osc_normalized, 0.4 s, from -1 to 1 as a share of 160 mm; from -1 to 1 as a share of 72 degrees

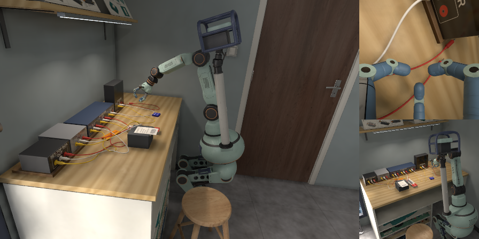R 548 -89 61, 53 6 -84, 50 -82 27, 32, tips 0 -24 133, 21 12 132, -20 12 133. Base. Camera 155 1435 569, 4 -92 -39, -99 -7 7

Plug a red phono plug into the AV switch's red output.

[0.191, -0.007, -0.128, 0.000, -0.013, -0.110, 0.55, 0.000, 0.000, 0.000, 0.000, 0.000, 0.000, 0.000, 0.000, 0.000, 0.000, 0.000, 0.000]
